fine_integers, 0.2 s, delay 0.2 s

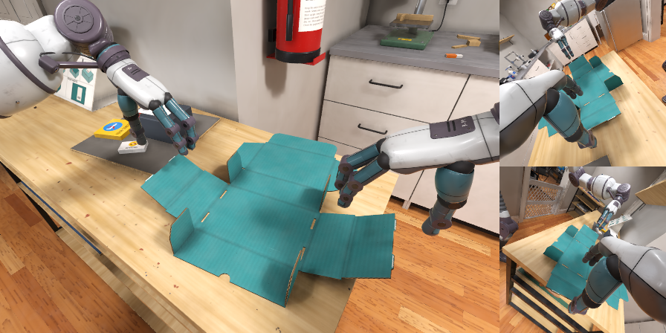R 629 -259 140, 2 10 -99, -5 99 10, 103, tips 22 -3 153, 29 119 155, 5 122 154. L 627 193 139, 1 -10 -100, -5 99 -10, 106, tips 21 4 153, 30 -121 155, 6 -124 154. Base. Camera 298 -211 441, 68 39 -62, 47 -88 -3
62945,-25920,14018,-704,31117,1615,10299,2180,-305,15332,2934,11911,15461,550,12158,15414,62715,19346,13862,-762,31333,-1512,10598,2133,357,15316,2977,-12132,15475,585,-12429,15433,0,0,0

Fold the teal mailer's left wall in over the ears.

58257,-15843,14399,-749,30146,1372,7056,2171,1481,15330,3030,10243,15454,552,10353,15415,65974,15665,13737,-740,31287,-1287,7318,2151,-1436,15318,2972,-10349,15476,589,-10654,15430,1,18,0
